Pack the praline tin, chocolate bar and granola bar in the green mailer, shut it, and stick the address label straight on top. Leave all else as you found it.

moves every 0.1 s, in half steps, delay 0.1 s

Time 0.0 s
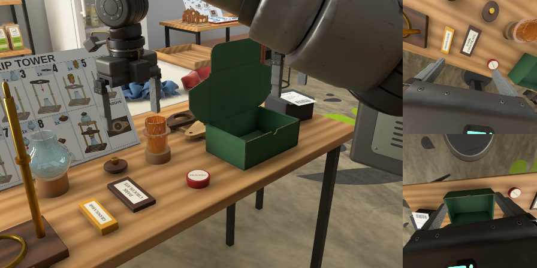C524 R551567461500600500433500426110e587466502 L465570424500600500567500574110e464485365

hold
B497500494
B488500479
L503498501 B480501464
B477501458
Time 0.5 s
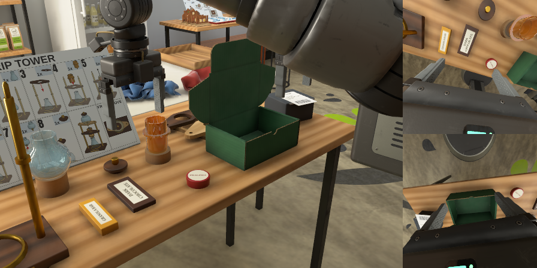C524 R555568462500600500430500428110e591466501 L468571427501600500570500572110e465485367

R509498500 B481501466
L500500500 B490500483
R491502500 L491506500
L488508499
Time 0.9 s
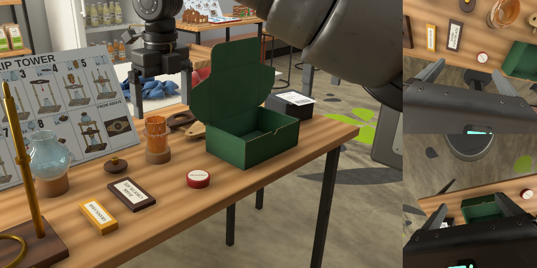C524 R569567461499600500425499434110e608466497 L479569434499600500575500566110e470485376

hold
hold
hold
hold
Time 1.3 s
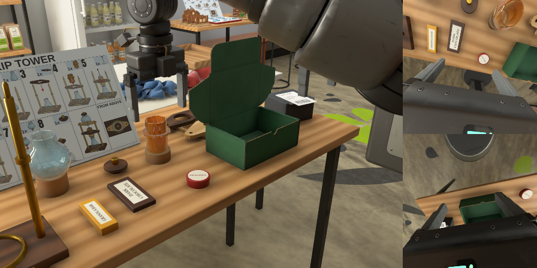C524 R568567461500600500425500434110e608466497 L477570433500600500575500566110e470485375

hold
hold
hold
hold
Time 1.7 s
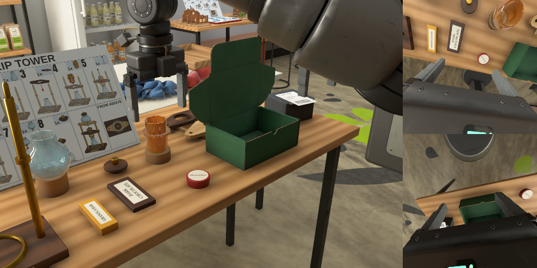C524 R567567461500600500425500434110e608466497 L477570434500600500575500566110e470485375

R479504493497514499500 L481518480500500500492e496498482
R451510486496528497495 L458540460501500502472e486506462
R432516480496536496500 L436560442506502504500e473524437
R429516479496538496491 L426568436511502508465
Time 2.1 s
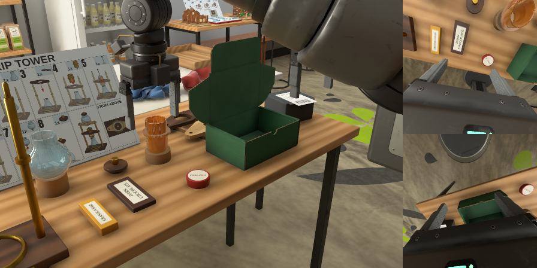C524 R562568459501600498417500444110e604468496 L472575429499600501575500566092e469485372

R431514478495538498500 L425572434515502513500
R432512480495538498496 L429570437516504514500
R435514481495538498500 L431570441516504514500e472574402
R433516482494540501496 L431574441516504514500e478584401
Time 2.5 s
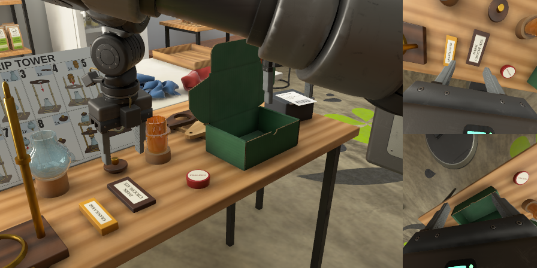C524 R548571455503600494406500467097e594473491 L458589416491599510577500564064e462495355

R432516480494540501500 L439574450515502513500e488568417
R431514478494538501496 L454566460512502510500e496548442
R432516480494538501500 L474538479e498530465
R433518482494538501497 L492514493504500503500e499516485
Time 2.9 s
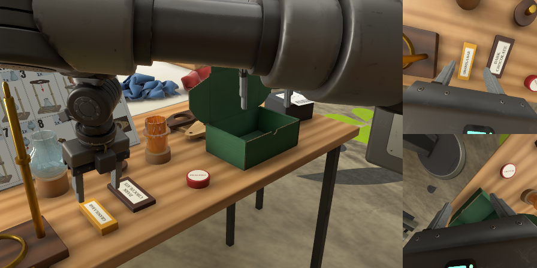C524 R534574451501599489400500494089e585479487 L446603407485597519578500563064e459508339

R433520482494538501500
R434522479495538503500
R434526479495538503500
R437530480495538503500
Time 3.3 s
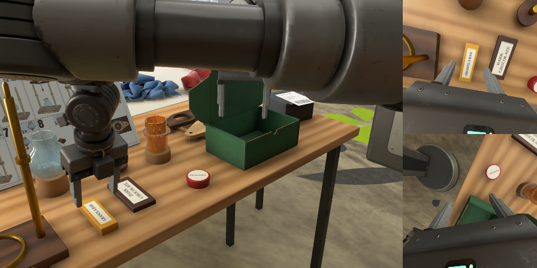C524 R521579447497599485402500521086e577487482 L446604406484597520578500563064e459510337

R440536483493538504500
R443540484494538505500
R446546485496538504500
R448550485496538504500
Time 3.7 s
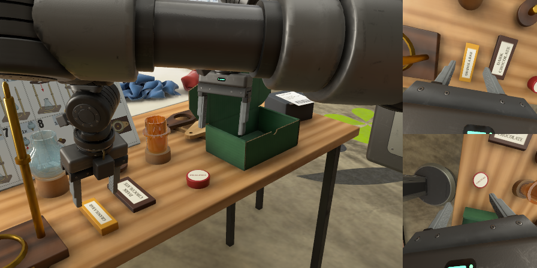C524 R508586443491598482411500546086e571496478 L446604406484597520578500563064e459510337

R454554487496538504500
R460556491496538504500
R471556494496534506500
R480550496498528505500
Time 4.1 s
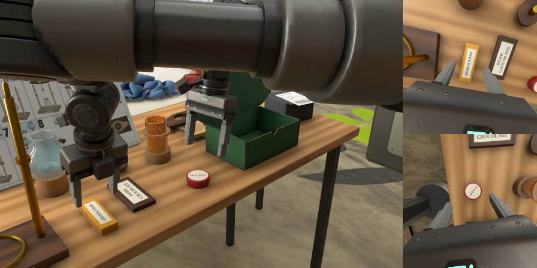C524 R499597441485597482426501567086e566508473 L446604406484597520578500563064e459510337

R488536499497520504500
R493520499499512503500
hold
hold
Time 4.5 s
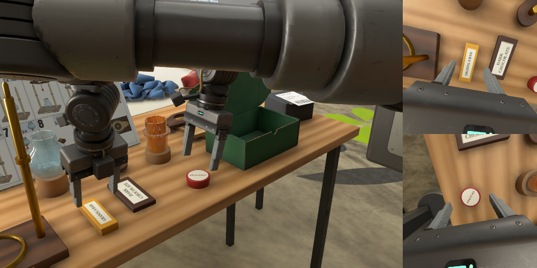C524 R497604440480597483435500576086e566515473 L446604406484597520578500563064e459510337

hold
hold
R500534500 L500532500
R498564501 L497564499
R497568499 L499570498
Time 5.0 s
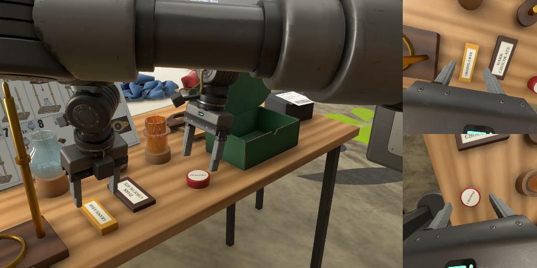C524 R497605440480597483435500576086e565516473 L446605407484597520578500563064e459511337

R496546500 L497548499
R500522500 L502520499
L502504499
hold
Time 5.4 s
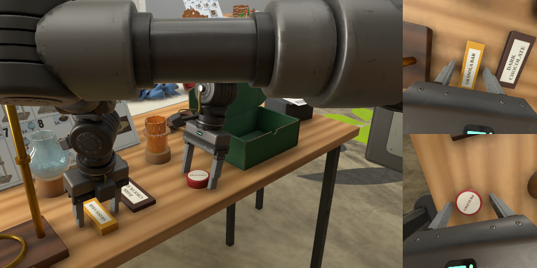C524 R496616440480597483435500576086e564524471 L446616406484597520578500563064e459517339

R500500500500500500481 L500500500500500500482
hold
hold
hold
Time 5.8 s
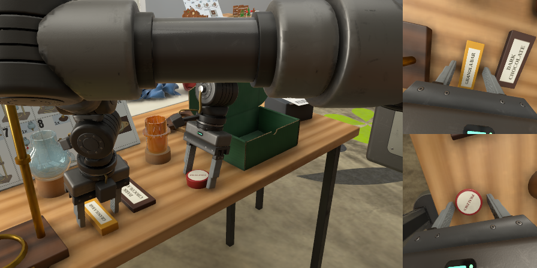C524 R496616440480597483435500576068e564524471 L446616406484597520578500563054e459517339

R502498499500500500484 L502498499500500500485
hold
hold
hold
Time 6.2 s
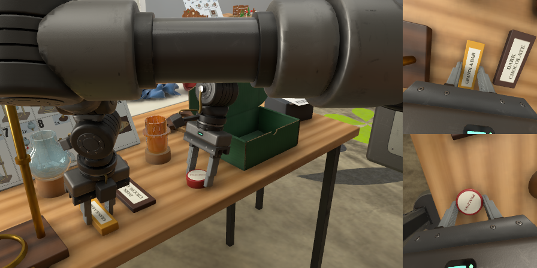C524 R497616440480597483435500576056e564524471 L446616406484597520578500563036e459517339

R501500502500500500494 L500500500500500500493
L501500502500500500504
hold
hold
L500500500
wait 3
R508470507 L500482500
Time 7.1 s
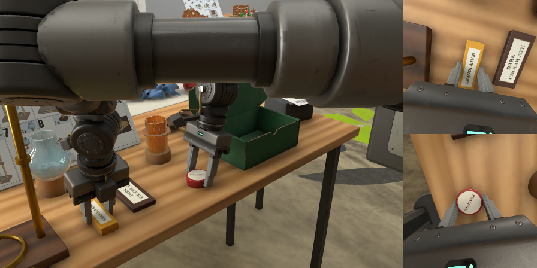C524 R497616440480597483435500576056e564524471 L446616406484597520578500563035e459517339

R520438517 L500462500e502474495
R537416533 L501444502
R554416547 L507438505498502501500
R567422558 L527450531499514503500
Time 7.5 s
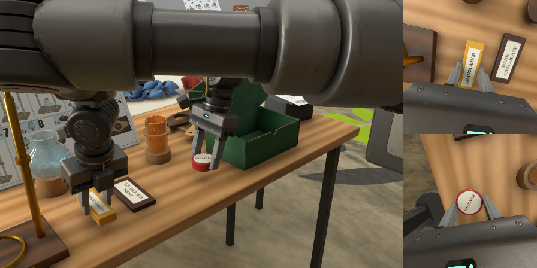C524 R501604445480597484435499576056e568516477 L446608406484597520578500563035e459513338

R574434564 L547470559500530500500
R579444570 L560484575500540500500e500484563
R584454575 L561484579500540500500e502482568
R586464576 L563484578500540500500e504482567
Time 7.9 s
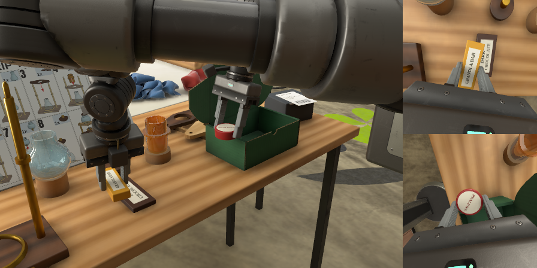C524 R516591458480597484435499576056e580505494 L455602418488597523589500545035e459509345

R588472575 L564482575500540500500
R588482575 L568484574500540500500
R591490576 L570488570500540500500
R592498577e595490553 L575488566502540499500e516488568
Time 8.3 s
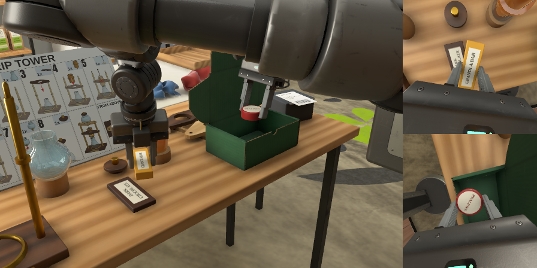C524 R533586473480597484435499576056e598500508 L468599433494597525598501519035e460506359

R592502577e597494548 L579490561501540497500
R590508574e596498542 L583490559500540500500
R590510574 L585490559500540500500
R589512576 L585490559500540500500
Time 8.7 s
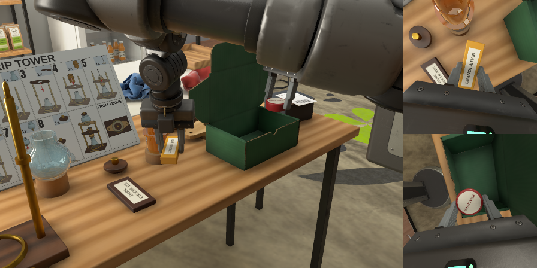C524 R551587488480597483435499576056e618499518 L484597445502597526600500491035e464504373

R589510576 L583492559500540500500
R590506578 L583492559500540500500
R587500577 L584492557502540499500e542492575
R577496571 L584490557502540499500
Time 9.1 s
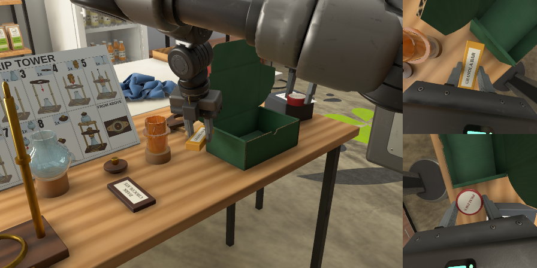C524 R569589504480597483435500576056e638501524 L500596457509597524593500464035e470503388

R565496559 L582490558500540500500
R539496534 L582490558500540500500
L581492556500538500500
L577492551502536499500e560492566
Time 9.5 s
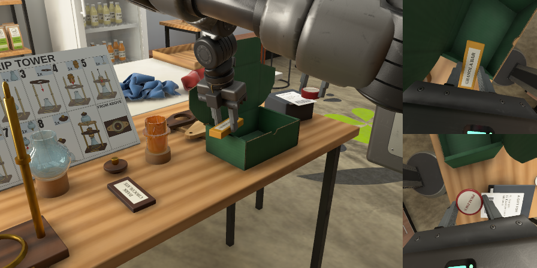C524 R580588514480597483435500576056e653501525 L517594469515597520580500439035e479502403

L570492546502534499500
L547494532500524500500
L526496516500512500500
L509498505
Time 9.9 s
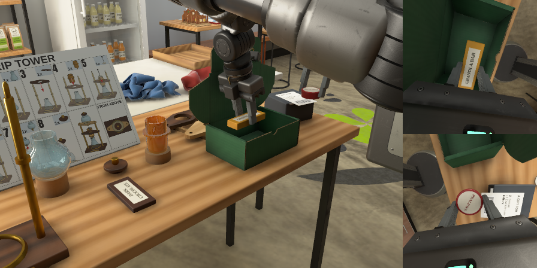C524 R580588514480597483435500576056e652501525 L529593477519597517566500425035e489500414

hold
L500500500
hold
R501500502
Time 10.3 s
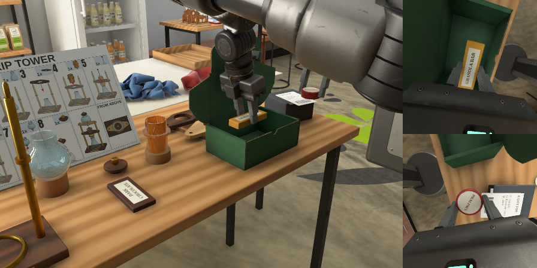C524 R580588514480597484435500576056e652501525 L529593478519597517565500424035e490500415

L500518500
L497554499
L497584499
L499592498
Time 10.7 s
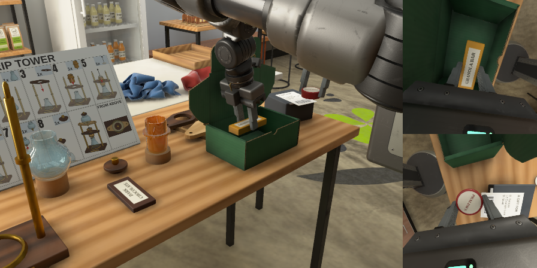C524 R580588514480597484435500576056e652501525 L529599478519597517565500424035e490504416

L500580500
L499558498
L499534498e504520504
Re499492498
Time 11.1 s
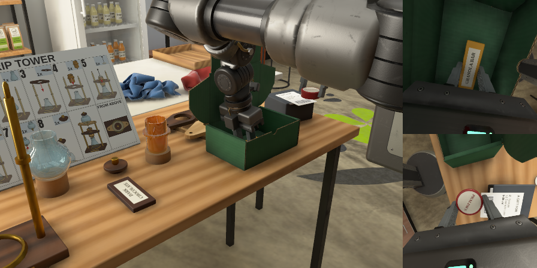C524 R580588514480597483435500576056e652501525 L529614478520597517565500424035e491516418

L502502499500500500511
hold
L500500500
hold
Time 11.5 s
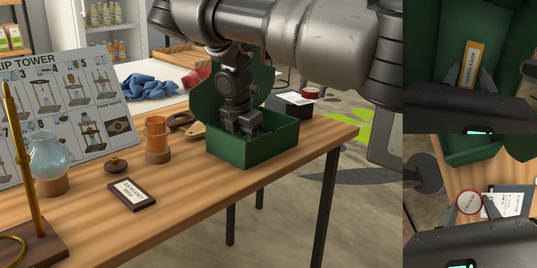C524 R580588514480597483435500576056e652500525 L529615478519597517565500424046e491516418

R486500489 L500486500
R460502473 L500462500
R431504456 L500440500
R412506443 L499434498
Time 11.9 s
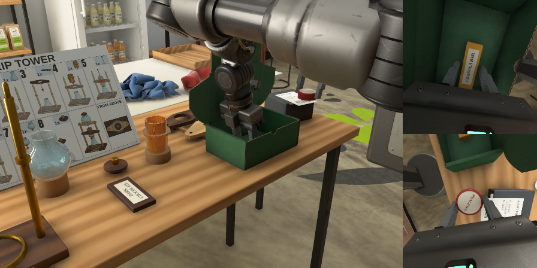C524 R575588511480597483435500576056e649500525 L530610478519597517565500424046e491514418

R404510436 L497430490498508501503
R401512435 L495426476494524505500
R408514440498498501500 L488420461494534510509e505418484
R418514447 L479422452492540511500
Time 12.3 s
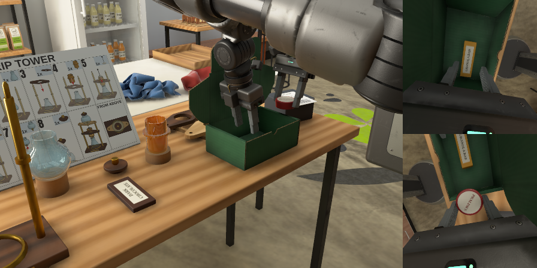C524 R556591499481597483435500576056e629502523 L529596475519597513558500418055e490504415

R441512462 L466426450493540512505
R470506479 L456434448495540512500
R492500497 L445444447495538512506
L439450448495538512500
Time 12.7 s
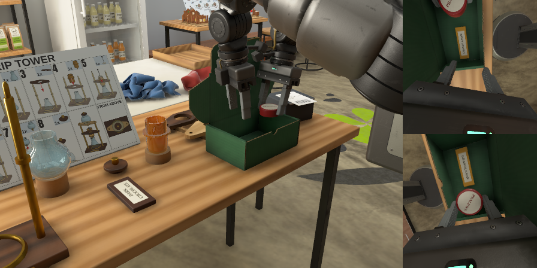C524 R546593492481597483434501576056e616504519 L521582465513599506534501406066e490488410

L430458450495540513506
L423470449497540513500e489454456
L419482449497538513505e488462457
L418492451499538512500e481478456
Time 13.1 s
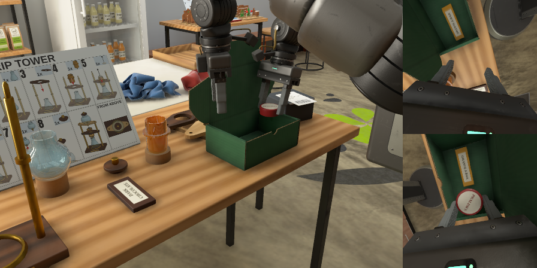C524 R546593493480596482434500575056e616504519 L507574455505600501507500400077e488478401

L417502454500538513506e472496458
L416512457502538513500e463512456
L418520456503538514500e452530452
L420530455503540514500e448540450
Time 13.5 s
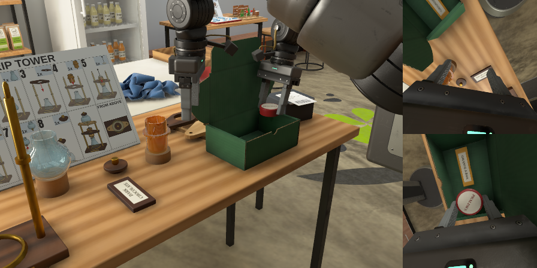C524 R546593493480596482434500575056e616504519 L491575445497600501480500402083e482476392

L423536458504540513500e450546449
L425542461504538512500e454548447
L430548463505538511500e457548445
L433554464506538513500e458554443
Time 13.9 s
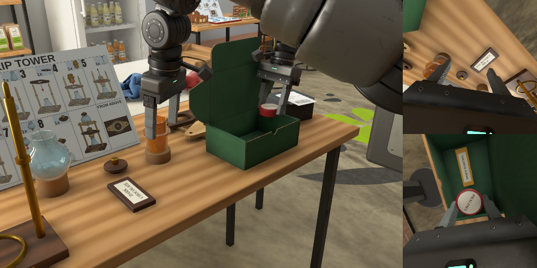C524 R546593492480597483434500575056e616504519 L475583437489599505455500411083e472485381

L438560464508540512500e459562440
L443564466508538512500e461568435
L453564472509536509500e467568438
L464560477508532507500e476558447
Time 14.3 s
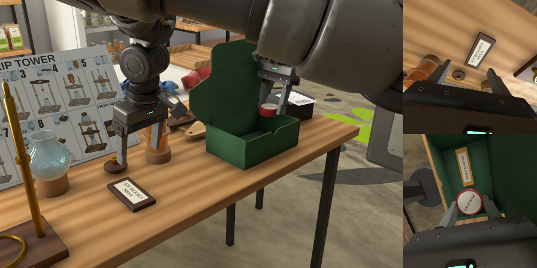C524 R546593492480597483434500575056e616504519 L463595430485598514433500426083e464497369

L477548485505524506500
L489530492504514504500
L496512497
L499504498501502502500
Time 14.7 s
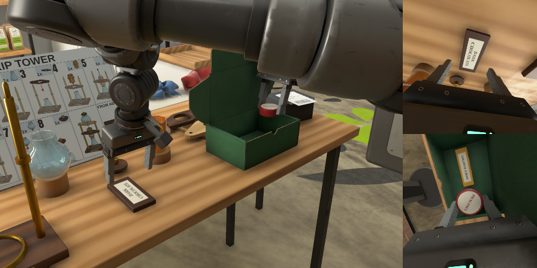C524 R546593492481597483434500575056e616504519 L459603428484597520422500437083e461506362

L500500500500502500500
L500500500
hold
R500506500 L500504500
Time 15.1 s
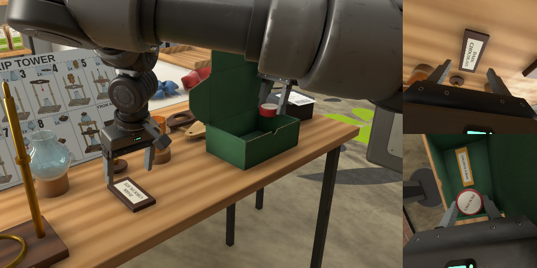C524 R546593493481597483434500575056e616504519 L459604427484597520422500438083e460506361

R502536499 L504532498
R502570499e490542503 L503560496
R503590501e487554502 L503564496
R499588503 L500546500500500500483
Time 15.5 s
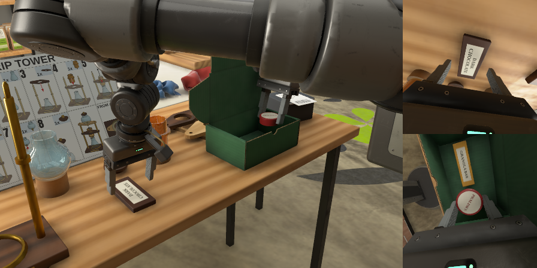C524 R546602492481597482434501575056e615509519 L459611427484597520422500438083e460510362

R501570502 L500522500e498522496
R502546499
R502522499
hold
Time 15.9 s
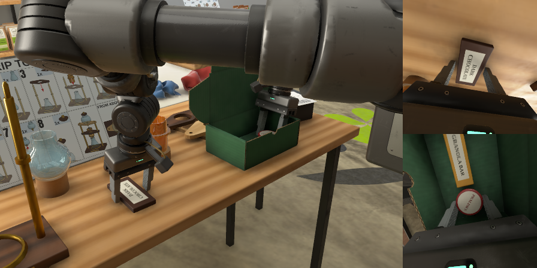C524 R546614493481596482434501576056e613518519 L459616427484597520422500438066e460515363

hold
R500500500500500500512 L500500500500500500484
hold
hold
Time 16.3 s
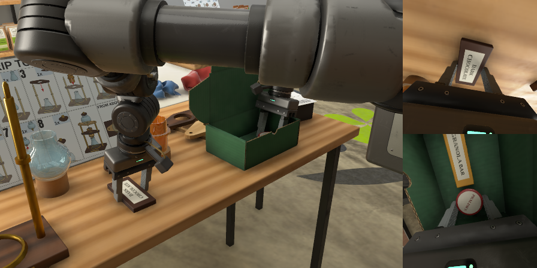C524 R546615493480597483434500576056e613519519 L459616427484597520422500438056e460515363

hold
L502500499500500500493
hold
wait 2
L500500500500500500504
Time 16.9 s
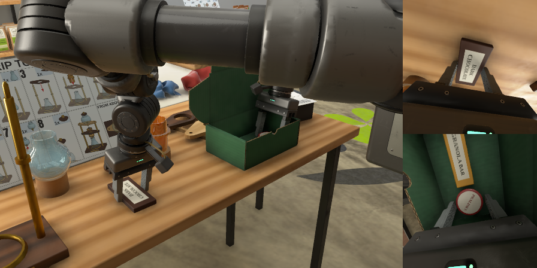C524 R546615493480597483434500576068e613519519 L459616427484597520422500438056e460515363

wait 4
R500474500 L515472508500514500500
R500448500 L534446519500528500500
R500432500 L553426530500536500500
R504432500500504500497 L563424533500538500500
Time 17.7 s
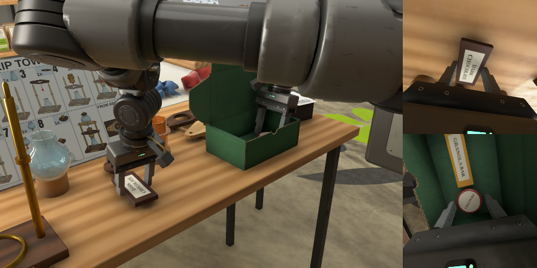C524 R546610493481597483434500575068e614516519 L462611429486597521416500445056e460512362

R516422501496514496500 L569426540500540500500
R530412503490526494496 L570432543500542500500
R552416510486534494500 L573438544500542500500e519450538
R571430518485538492496 L576440545500542500500
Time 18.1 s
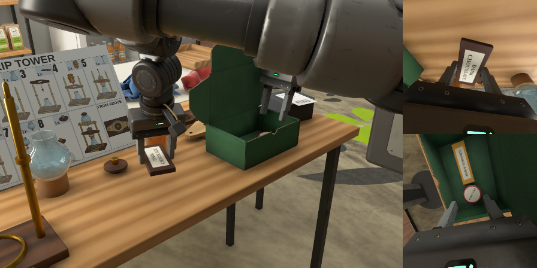C524 R549595493481596482442504581061e619506520 L475597436492597524405499470056e462503367

R581446534483538493500e596472517 L579444548500542500500
R578454546483538493496 L579448552499540498500
R565456564482538495500 L578454555499540498500
R546454575483538497500 L579460557500542500500
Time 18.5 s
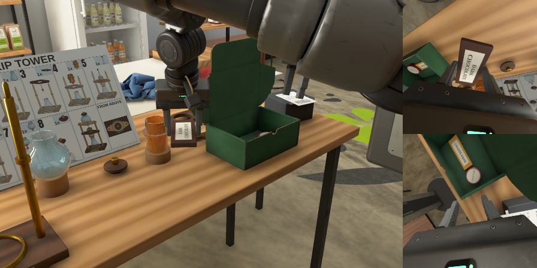C524 R564583499480595477465515592053e637500524 L490585446499597526400499498056e467494377

R517452583483538497500 L583468559502542499500
R488450584483538497500 L584478561502542499500e543480570
R454452574484538499500 L580490563500540500500
R431454559485536501500 L577502567500540500500
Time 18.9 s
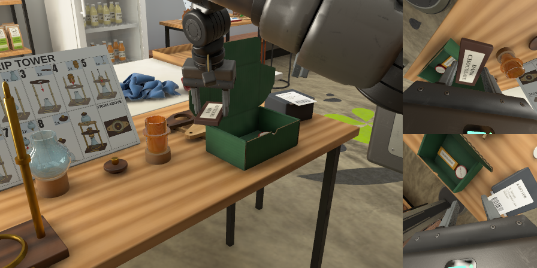C524 R568573515474592471491527596053e647498524 L507579458507597525404500527056e474490390

R419464535486534503500 L578514568499542498500
R422474518488530504500 L576524567500542500500
R449486505492520502500 L571536563502540499500
R479492502 L567546558502540499500
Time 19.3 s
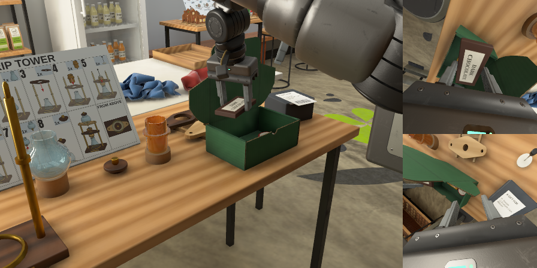C524 R554565523466589469513537592053e637498523 L522581471514597521416500554056e485491406

L556548550502536499500
L544544539500528500500
L527530522500518500500
L512516512502510499500
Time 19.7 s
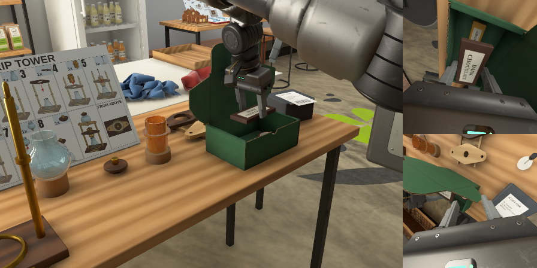C524 R551564524465588469516539591053e635498523 L534590482519597517431501573056e495498418

L504506503
hold
hold
hold
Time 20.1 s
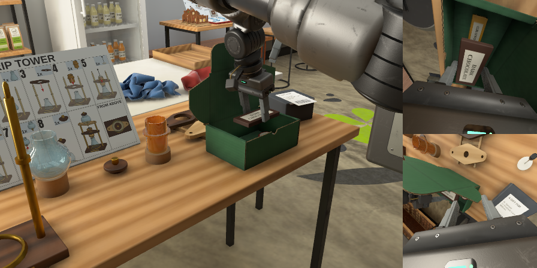C524 R551564523465588469516539591053e635498523 L536593483520597517435500576056e496500420

L499528498
L497556495
L498572492
L499564494
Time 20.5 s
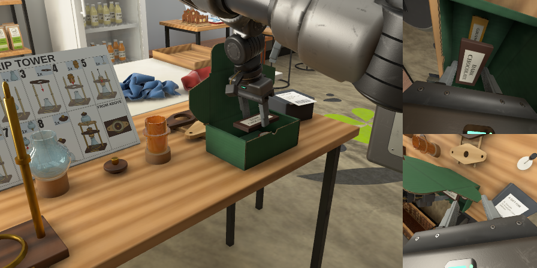C524 R551564523465588469516539591053e635498523 L536598483520597517435500576056e496504420

L500550496
L499532498
L500514500
L502506499501502502511
